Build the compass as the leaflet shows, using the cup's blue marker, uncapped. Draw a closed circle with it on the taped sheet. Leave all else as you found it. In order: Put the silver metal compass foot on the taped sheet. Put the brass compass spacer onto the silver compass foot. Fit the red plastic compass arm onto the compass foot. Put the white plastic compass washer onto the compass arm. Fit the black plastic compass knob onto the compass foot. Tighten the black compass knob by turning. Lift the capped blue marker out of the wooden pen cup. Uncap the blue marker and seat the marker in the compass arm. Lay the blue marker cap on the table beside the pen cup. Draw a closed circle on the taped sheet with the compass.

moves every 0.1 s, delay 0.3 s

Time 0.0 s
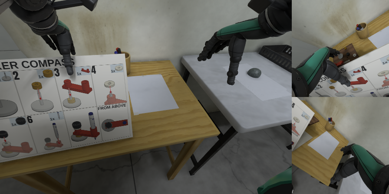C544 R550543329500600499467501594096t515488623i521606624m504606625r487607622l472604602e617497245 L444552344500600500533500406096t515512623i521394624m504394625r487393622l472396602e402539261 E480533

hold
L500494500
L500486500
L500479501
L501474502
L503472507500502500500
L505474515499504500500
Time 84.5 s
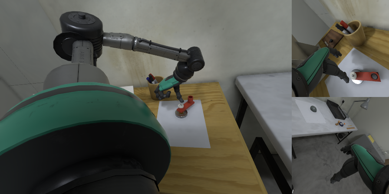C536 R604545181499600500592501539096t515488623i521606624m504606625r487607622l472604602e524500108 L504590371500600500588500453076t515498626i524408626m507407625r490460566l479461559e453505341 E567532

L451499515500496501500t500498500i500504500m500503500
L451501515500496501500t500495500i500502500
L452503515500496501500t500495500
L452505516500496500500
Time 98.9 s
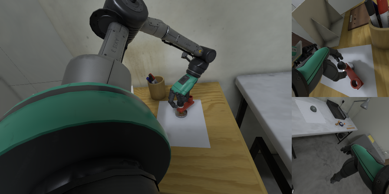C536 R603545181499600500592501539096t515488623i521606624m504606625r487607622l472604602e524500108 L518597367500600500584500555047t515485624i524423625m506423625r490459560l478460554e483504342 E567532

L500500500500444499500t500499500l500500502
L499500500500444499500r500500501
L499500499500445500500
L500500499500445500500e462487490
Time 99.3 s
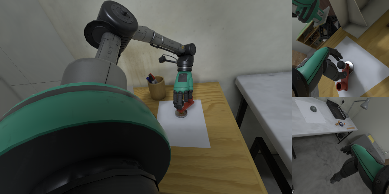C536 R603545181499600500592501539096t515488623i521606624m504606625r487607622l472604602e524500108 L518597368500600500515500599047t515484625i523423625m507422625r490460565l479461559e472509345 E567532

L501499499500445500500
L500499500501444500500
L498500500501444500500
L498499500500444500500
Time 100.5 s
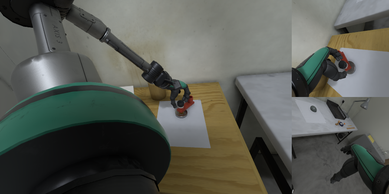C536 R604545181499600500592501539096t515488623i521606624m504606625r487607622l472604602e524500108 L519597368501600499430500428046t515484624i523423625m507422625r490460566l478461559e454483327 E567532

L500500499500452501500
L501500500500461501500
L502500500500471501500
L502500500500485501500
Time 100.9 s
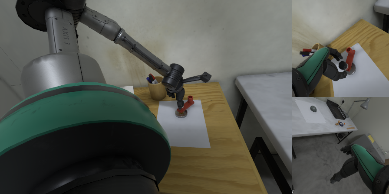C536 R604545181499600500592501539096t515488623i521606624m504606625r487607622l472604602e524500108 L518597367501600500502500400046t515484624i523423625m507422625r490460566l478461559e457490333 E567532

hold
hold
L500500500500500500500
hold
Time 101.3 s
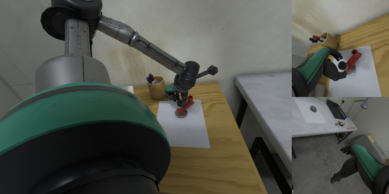C536 R604545181499600500592501539096t515488623i521606624m504606625r487607622l472604602e524500108 L518597367500600500529500404046t515484624i523423625m507422625r490460566l478461559e460495337 E567532

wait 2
L501499500t500495500i500504500m500504500
hold
Lt500495500i500504500m500504500
Lt500496500i500504500m500504500
Lt500496500i500504500m500504500
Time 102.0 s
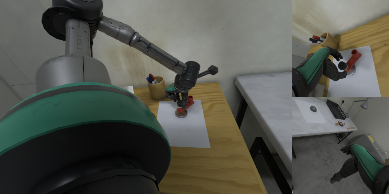C536 R604545181499600500592501539096t515488623i521606624m504606625r487607622l472604602e524500108 L519597367500600500529500404043t515482625i523424625m507424625r490460566l478461559e461495338 E567532

Lt500496500i500504501m500504501
Lt500500499i500504500m500504500
L500500500500501500500t500501500i500505500m500505500
L500500500500509500500t500501500i500506500m500505500
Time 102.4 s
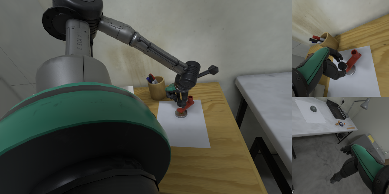C536 R604545181499600500592501539096t515488623i521606624m504606625r487607622l472604602e524500108 L519597367500600500529500404033t515477625i523429625m507429625r490460566l478461559e461495338 E567532

L500500500500520500500m500505500e493489491
L500500500500531499500i500505500m500505500
L500500500500539499500i500506500m500505500e486483484
L501501499500544500500i500501500m500505500
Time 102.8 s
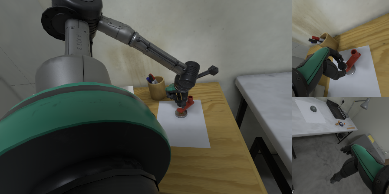C536 R604545181499600500592501539096t515488623i521606624m504606625r487607622l472604602e524500108 L519598367500600500520500402028t515478625i523435626m507435625r490460566l478461559e459493336 E567532

L501501499500547500500t500492499i500504499m500502499
L501501499500548500500t501480496i499508497m499506497r500500498l501500498
L500501498499548500500t502471491i498514495m499510494r500500497
L500501499499548500500t503471490i497515494m499512494l501500497
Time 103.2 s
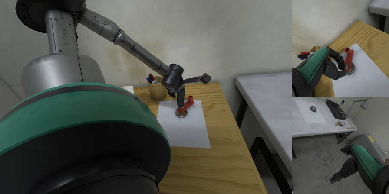C536 R604545181499600500592501539096t515488623i521606624m504606625r487607622l472604602e524500108 L519598368500600500461500408025t515478625i524438626m507439626r490460566l478461559e453487330 E567532

L500501499500548499500t503471490i497517494m499515494r500500497
L500500499500548499500r500500497l500500498e502511510
L500500499499548500500l500500498
L500501499499548500500r500500497l500500498
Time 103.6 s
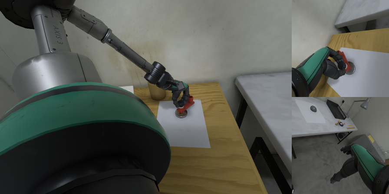C536 R604545181499600500592501539096t515488623i521606624m504606625r487607622l472604602e524500108 L519598367499600500410500457021t515474624i524438626m506439625r490460563l479461557e452486329 E567532

L500501499499548500500
L500501499499548500500r500499497l500499498
L500501499499548500500
L499501500499548501500
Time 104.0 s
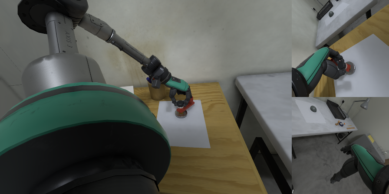C536 R604545181499600500592501539096t515488623i521606624m504606625r487607622l472604602e524500108 L520598367500600501404500528020t515474624i524439626m505440625r491460560l479460554e455493335 E567532

L499501500500548501500r499499499l500499498
L500501500500548500500
L500500500499548500500e532512507
L500500500499548500500t502471490m501514493r500499499l500499499
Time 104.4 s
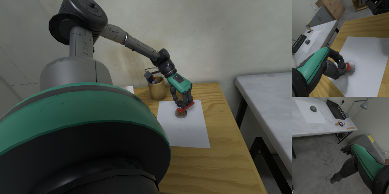C536 R604545181499600500592501539096t515488623i521606624m504606625r487607622l472604602e524500108 L519598366500600500447500585020t515474624i524439626m505440625r491459558l479459553e463504342 E567532

L501501499500548500500
L501500499500548500500
L500500500500548500500
L500500501500548500500
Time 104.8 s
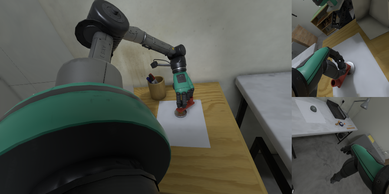C536 R603545181499600500592501539096t515488623i521606624m504606625r487607622l472604602e524500108 L518598366500600500516500599021t515475624i524439626m506440625r490458556l478458551e476506344 E567532

L501500500500548500500
L501500500500548500500
L501500500500547500500
L501500500500545500500
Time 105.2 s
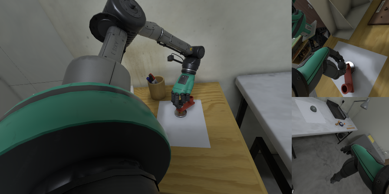C536 R604545181499600500592501539096t515488623i521606624m504606625r487607622l472604602e524500108 L518598367500600500578500563021t515475624i525439626m507439625r490458556l478458551e484503342 E567532

L501500500500542500500
L501500499500535500500e487494499
L501500499500526499500
L501500499500514499500
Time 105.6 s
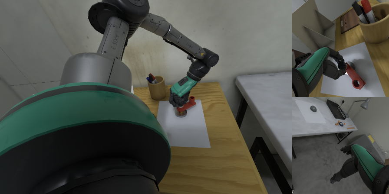C536 R604545181499600500592501539096t515488623i521606624m504606625r487607622l472604602e524500108 L518598367500600500600500499021t515475624i525439626m507439625r490458556l478458551e484497339 E567532

hold
hold
hold
L499499499t502478493i497513495m499511495r500499500
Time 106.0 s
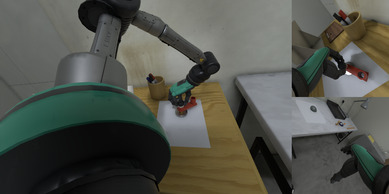C536 R604545181499600500592501539096t515488623i521606624m504606625r487607622l472604602e524500108 L519598367500600500594500467021t515475624i525439626m507439625r490458556l478458551e481497339 E567532

L499498499t501492499i499505499m500504499
L500498500t500501500i500499500m500499500r500501500
L500498500500498500500t500501500i500498500r500501500
L500499499500489500500t500501500i500498500m500498500
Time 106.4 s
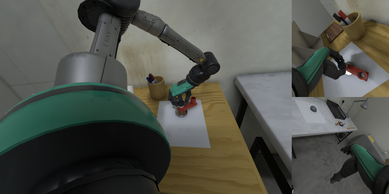C536 R603545181499600500592501539096t515488623i521606624m504606625r487607622l472604602e524500108 L518598367500600500594500467021t515475625i525439626m506440625r490457556l478458551e480496339 E567532

L500499500500477500500t500501500i500498500m500498500
L500499500500465500500t500504499i500494499m500493499r500500501l500501501
L501500500500455500500t500508499i499488499m500487499r500502503l501503503
L500500500500449500500t500508500i499487500m500487500r500501506l500501504
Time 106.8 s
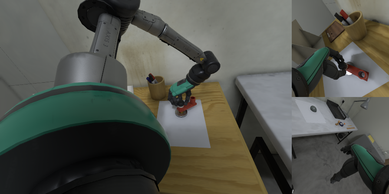C536 R603545181499600500592501539096t515488623i521606624m504606625r487607622l472604602e524500108 L518598367500600500598500479026t515477625i525436626m507437626r490458556l478458551e482498339 E567532

L499500500500446499500t500504500i499492500r500501504l501502504
L499500500500445499500r500500503l500501506
L499500500500444500500t500499500r500500502
L500500500500444500500t500499500r500500502
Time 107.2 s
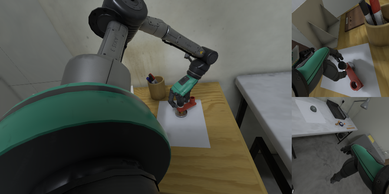C536 R603545181499600500592501539096t515488623i521606624m504606625r487607622l472604602e524500108 L518597367500600500589500546046t515485624i524424626m507424625r490460560l478460554e482504342 E567532

L500500500500445499500r500500502
L499500500500445499500r500500502l501500501
L499500499500445500500r500500502e457497495
L500500499500445500500r500500502
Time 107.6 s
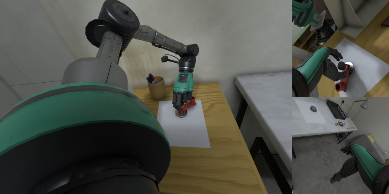C536 R603545181499600500592501539096t515488623i521606624m504606625r487607622l472604602e524500108 L518597367500600500525500597047t515484624i524423625m507422626r490460563l478461559e472509345 E567532

L500499499500444500500e471475484
L500499500500444500500
L499499501501444500500
L498500501501445500500
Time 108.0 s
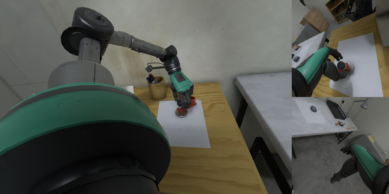C536 R604545181499600500592501539096t515488623i521606624m504606625r487607622l472604602e524500108 L519598367500600500445500584047t515484624i524423625m507422626r490460566l479461560e456504341 E567532

L498500500501445500500
L499500500501445500500
L500499500501444500500
L500499501501444500500
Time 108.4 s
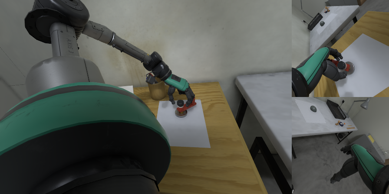C536 R603545181499600500592501539096t515488623i521606624m504606625r487607622l472604602e524500108 L519597367500600499401500515047t515484624i524423625m507422626r490460566l479461560e450491332 E567532

L500500501501445501500
L501500501501445501500e518496503
L501500500501446501500
L500500499500448501500
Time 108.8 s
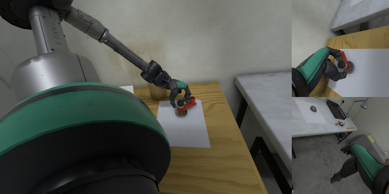C536 R603545181499600500592501539096t515488623i521606624m504606625r487607622l472604602e524500108 L518597367501600499424500435047t515484624i524423625m507422626r490460566l479461560e453483327 E567532

L501500499500452500500
L502500500501461500500
L502500500500471501500
L501500500500485501500
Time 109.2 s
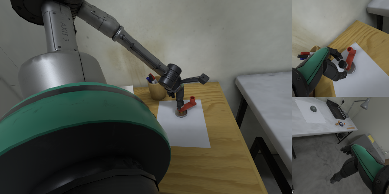C536 R603545181499600500592501539096t515488623i521606624m504606625r487607622l472604602e524500108 L518597367500600499494499400047t515484624i524423625m507422626r490460566l479461560e459488332 E567532

hold
L501499500500500500500
hold
L500500501500500500500
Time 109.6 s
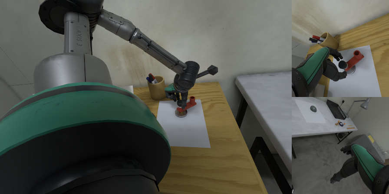C536 R603545181499600500592501539096t515488623i521606624m504606625r487607622l472604602e524500108 L518597367500600500529500404047t515484624i524423625m507422626r490460566l479461560e463492336 E567532

hold
L500500500
hold
Lt500497500i500503500m500503500
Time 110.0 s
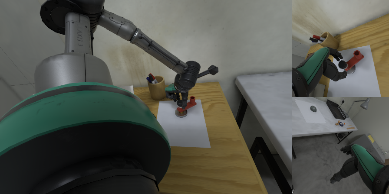C536 R603545181499600500592501539096t515488623i521606624m504606625r487607622l472604602e524500108 L518597367500600500529500404047t515484624i524423625m507422626r490460566l479461560e463492336 E567532

L501500502t500495500i500505500m500506500
L501500504i500505500e503498500
L501500503t500496500i500505500m500506500
Lt500496500i500505500m500506500
Lt500496500i500505500m500506500
Lt500496500i500505500m500506500
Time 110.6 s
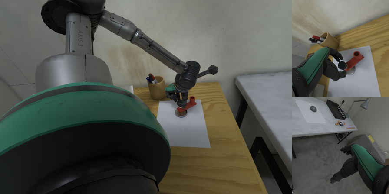C536 R604545181499600500592501539096t515488623i521606624m504606625r487607622l472604602e524500108 L519598368500600500529500404037t515480624i524427625m507428626r490460566l479461560e464492336 E567532

L500499500t500501500i500505500m500506500
L500499500500502500500i500505500m500506500
L500500500500510500500i500505500m500506500
L500501500500519500500i500505500m500501499
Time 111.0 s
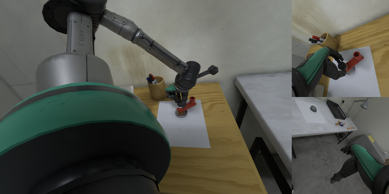C536 R604545181499600500592501539096t515488623i521606624m504606625r487607622l472604602e524500108 L519598368500600500529500404028t515477625i524433625m507435626r490460566l479461560e464492336 E567532

L500501500500530500500i500506500e487489489
L501501499500539500500t500493499i500502499m499504498
L501501499500544499500t501482496i499506497m499510497r500500498l500499498e483488486
L500501499499547499500t502472492i498511495m499514495r500500497l500500497
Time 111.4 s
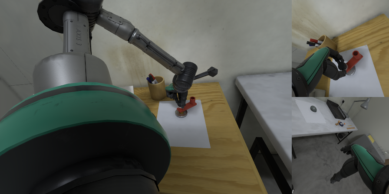C536 R604545181499600500592501539096t515488623i521606624m504606625r487607622l472604602e524500108 L519598368500600500509500400026t515479624i524439626m507439626r490460566l479461560e460489333 E567532

L500501499499548500500t503471491i497513495m499515494l501500497
L500502499500548500500i497514495r500500497l501500497
L500502499500548500500t502472491m500515493r500500497
L500502499500548500500l500500498
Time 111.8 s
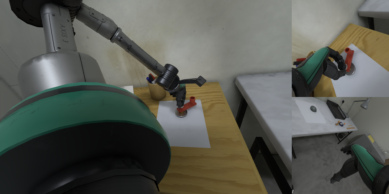C536 R604545181499600500592501539096t515488623i521606624m504606625r487607622l472604602e524500108 L519598368500600500445500416021t515476624i524439625m506440625r490460564l479461558e454485329 E567532

L499502499499548500500r500500497l500500498
L499502499499548500500e502517514
L499502499499548500500t501472491r500499497l500499498
L499502499499548500500
